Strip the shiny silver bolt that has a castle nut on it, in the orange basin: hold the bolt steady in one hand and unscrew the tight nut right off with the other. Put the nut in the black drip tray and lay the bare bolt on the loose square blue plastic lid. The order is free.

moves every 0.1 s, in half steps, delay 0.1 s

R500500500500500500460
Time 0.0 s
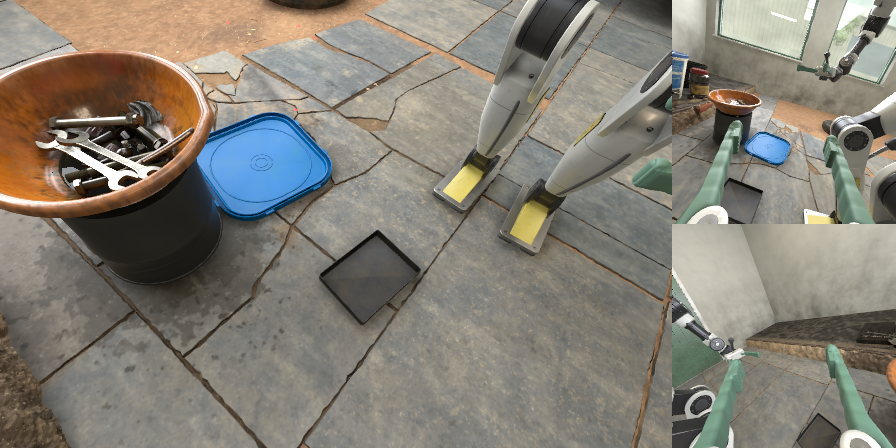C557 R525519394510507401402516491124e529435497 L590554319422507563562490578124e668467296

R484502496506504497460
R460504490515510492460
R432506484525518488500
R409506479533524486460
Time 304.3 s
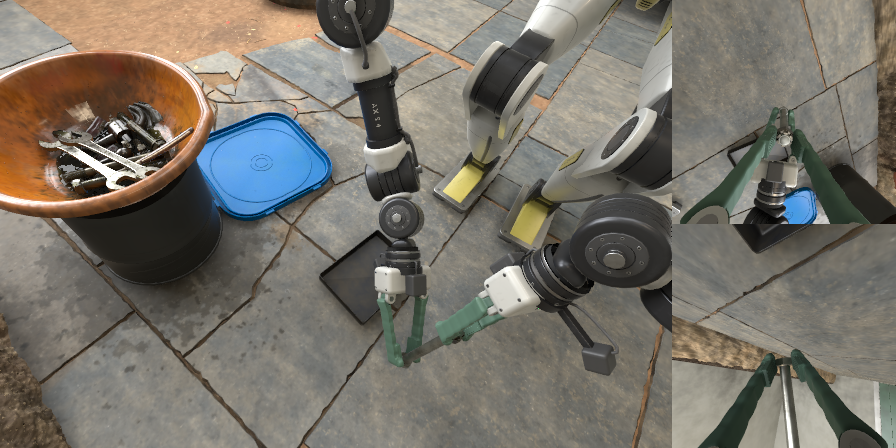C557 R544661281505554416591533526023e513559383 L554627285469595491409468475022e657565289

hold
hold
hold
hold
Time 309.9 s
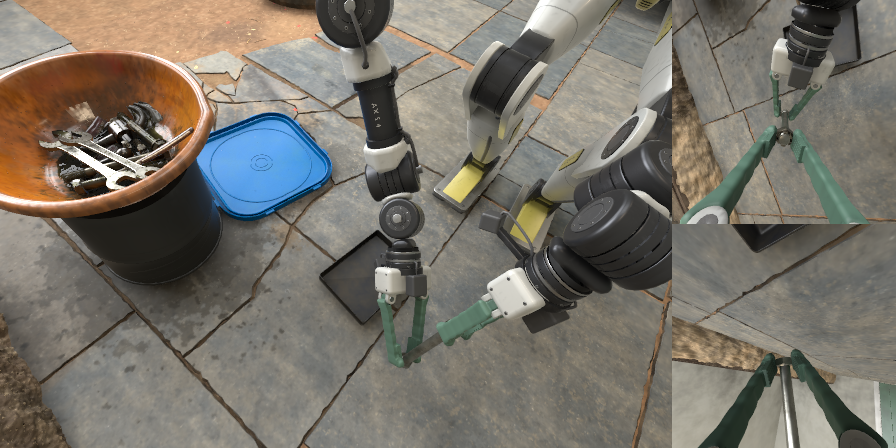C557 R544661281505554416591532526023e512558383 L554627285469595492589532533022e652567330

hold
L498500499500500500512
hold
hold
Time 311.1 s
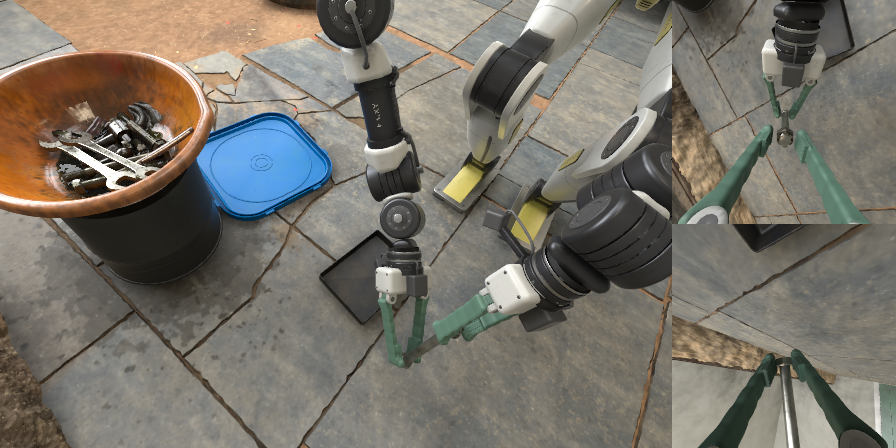C557 R544661281505554416591533526023e513559383 L554627285469595491594532512034e654568327

L502500501466606491500
L499500502466608491500
L500500500466606491500
L500500500466606491500
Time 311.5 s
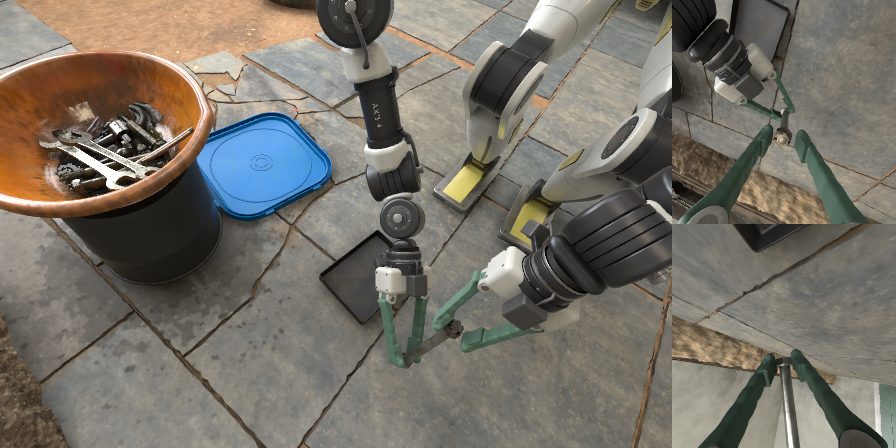C557 R544661281505554416591533526023e513559383 L554627285469595491569516430034e659569317

L500500500466608491500
L500500500466608491500
L499498502466606491500
L499500502466606491500e495496450
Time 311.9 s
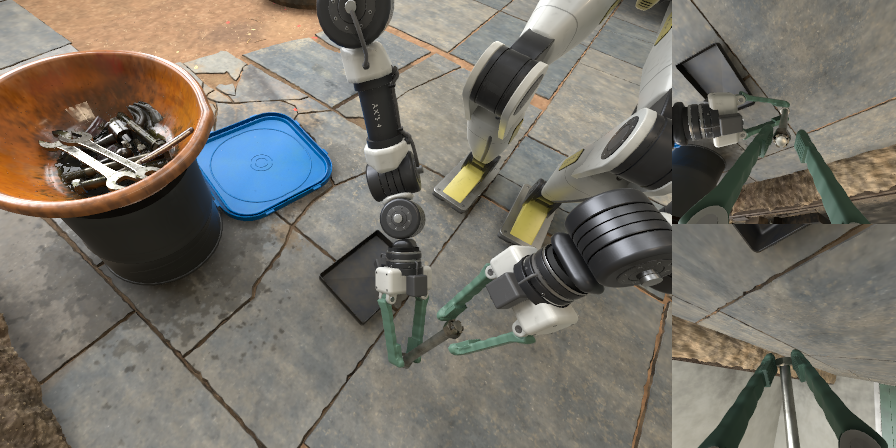C557 R544661281505554416591533526023e513559383 L554627285469595491498490401034e661568309

L498500499466606491500
L500500500466606491500
L499500502467606489500
L499500502465608488500
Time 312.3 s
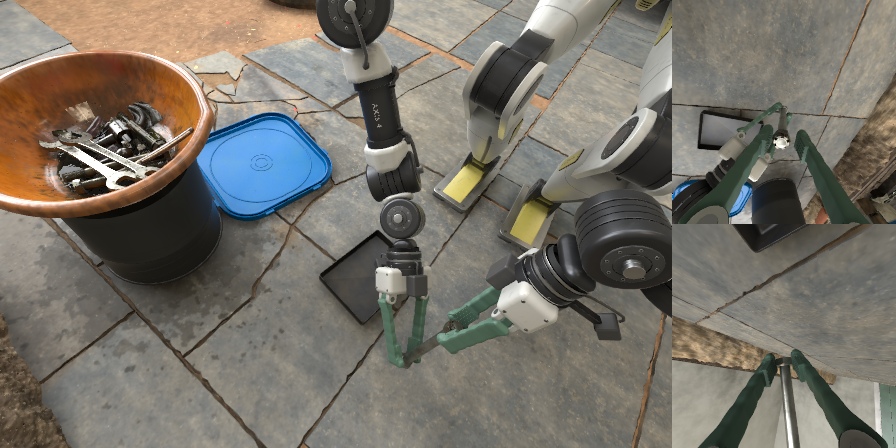C557 R544661281505554416591533526023e513559383 L554627285468594491428470437034e659566295

L500500500465608490500
L500500500466606491500
L500500500467606489500
L499500502467606489500
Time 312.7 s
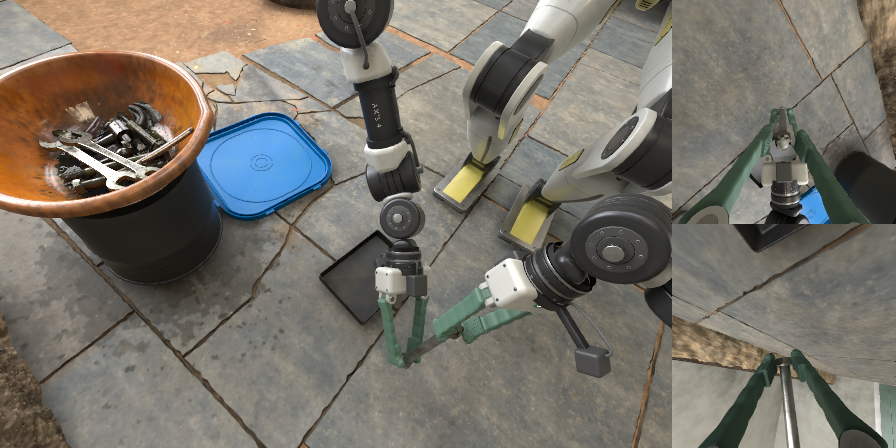C557 R544661281505554416591533526023e513559383 L554626285468594491406470516034e655560276

L500502500467606489500
L500502500465608488500
L498500499465608488500
L500500500466606491500
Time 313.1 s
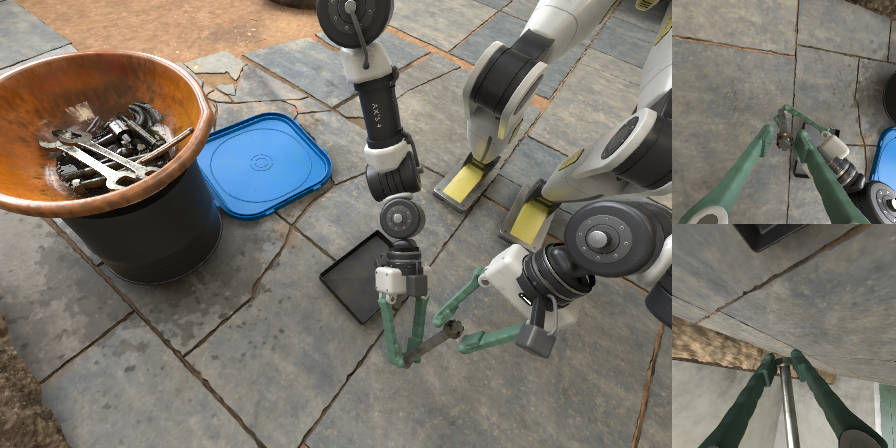C557 R544661281505554416591533526023e513559383 L554627285469595491446490584034e648550261

L500500500471598491500
L500500500472586492500
L500498500482554495500
L502500501495522497500
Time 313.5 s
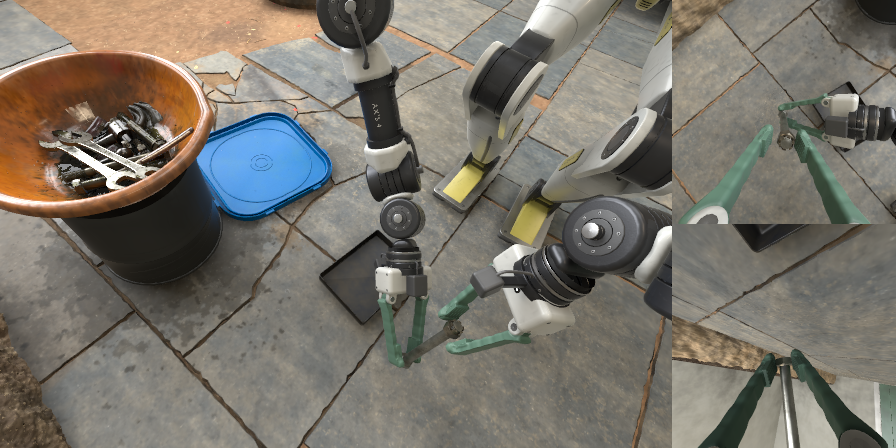C557 R544661281505554416591533526023e513559383 L554627285468594491510513599034e643542252

L500500500
hold
hold
hold
